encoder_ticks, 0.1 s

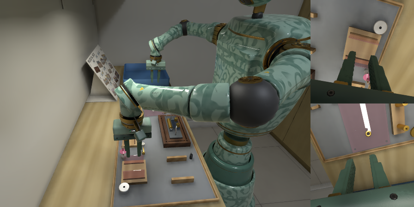R joints 99 71 -107 119 110 -91 -13, 398 -334 139, 0 0 -100, 100 -1 0, 27. L joints 95 42 -103 85 117 -92 -18, 536 256 133, -1 1 -100, 100 2 -1, 24. Torso joints 341. Base. Camera 528 703 570, -11 -86 -49, -99 11 3
3171,2852,833,3403,3303,1010,1900,27,3133,2521,881,3017,3384,1002,1848,24,341,0,0,2048

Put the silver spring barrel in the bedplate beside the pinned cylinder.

3171,2852,833,3403,3303,1010,1900,27,3100,2513,894,2945,3370,1017,1773,42,341,0,0,2048
